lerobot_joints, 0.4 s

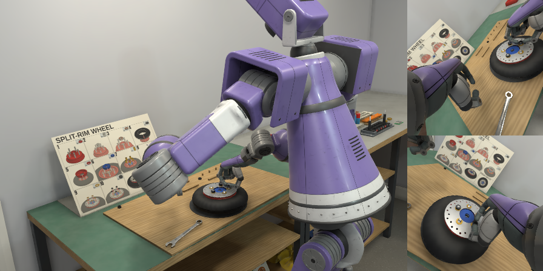R joints 20 28 -55 124 -10 -76 59, 340 -23 67, 8 11 -99, 99 9 9, 5, tips 18 32 106, 18 59 109, 6 45 63, -10 43 56. L joints 25 66 -40 129 39 -52 27, 357 196 122, 0 0 -100, -86 51 0, 9, tips 17 -30 106, 18 -64 108, 6 -43 74, -10 -40 66. Torso joints 516. Base. Camera -591 967 709, 69 -65 -31, -70 -71 -5
{"right_j1.pos": 20.5, "right_j2.pos": 27.9, "right_j3.pos": -54.9, "right_j4.pos": 123.7, "right_j5.pos": -9.7, "right_j6.pos": -75.6, "right_j7.pos": 59.2, "right_grip.pos": 5, "right_thumb_x.pos": 17.7, "right_thumb_y.pos": 32.0, "right_thumb_z.pos": 106.2, "right_index_x.pos": 18.3, "right_index_y.pos": 59.0, "right_index_z.pos": 108.9, "right_middle_x.pos": 6.3, "right_middle_y.pos": 45.1, "right_middle_z.pos": 62.7, "right_ring_x.pos": -9.9, "right_ring_y.pos": 42.8, "right_ring_z.pos": 55.6, "left_j1.pos": 24.6, "left_j2.pos": 65.9, "left_j3.pos": -39.6, "left_j4.pos": 129.0, "left_j5.pos": 39.2, "left_j6.pos": -51.8, "left_j7.pos": 26.8, "left_grip.pos": 9, "left_thumb_x.pos": 17.3, "left_thumb_y.pos": -30.2, "left_thumb_z.pos": 106.2, "left_index_x.pos": 17.6, "left_index_y.pos": -64.1, "left_index_z.pos": 108.2, "left_middle_x.pos": 6.2, "left_middle_y.pos": -43.4, "left_middle_z.pos": 73.7, "left_ring_x.pos": -9.9, "left_ring_y.pos": -40.1, "left_ring_z.pos": 65.7, "t1.pos": 516.4, "forward.pos": 0.0, "left.pos": 0.0, "turn_left.pos": 0.0}

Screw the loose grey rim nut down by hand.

{"right_j1.pos": 42.1, "right_j2.pos": 45.1, "right_j3.pos": -69.8, "right_j4.pos": 119.0, "right_j5.pos": 29.0, "right_j6.pos": -43.1, "right_j7.pos": 19.2, "right_grip.pos": 9, "right_thumb_x.pos": 17.4, "right_thumb_y.pos": 31.1, "right_thumb_z.pos": 106.2, "right_index_x.pos": 18.0, "right_index_y.pos": 63.5, "right_index_z.pos": 108.8, "right_middle_x.pos": 6.3, "right_middle_y.pos": 44.1, "right_middle_z.pos": 65.7, "right_ring_x.pos": -9.9, "right_ring_y.pos": 41.8, "right_ring_z.pos": 58.6, "left_j1.pos": 24.7, "left_j2.pos": 65.9, "left_j3.pos": -39.5, "left_j4.pos": 129.1, "left_j5.pos": 39.3, "left_j6.pos": -51.9, "left_j7.pos": 26.8, "left_grip.pos": 9, "left_thumb_x.pos": 17.1, "left_thumb_y.pos": -30.0, "left_thumb_z.pos": 106.3, "left_index_x.pos": 18.3, "left_index_y.pos": -64.2, "left_index_z.pos": 108.2, "left_middle_x.pos": 6.2, "left_middle_y.pos": -43.5, "left_middle_z.pos": 73.9, "left_ring_x.pos": -9.9, "left_ring_y.pos": -40.0, "left_ring_z.pos": 65.8, "t1.pos": 515.9, "forward.pos": 0.0, "left.pos": 0.1, "turn_left.pos": 0.0}
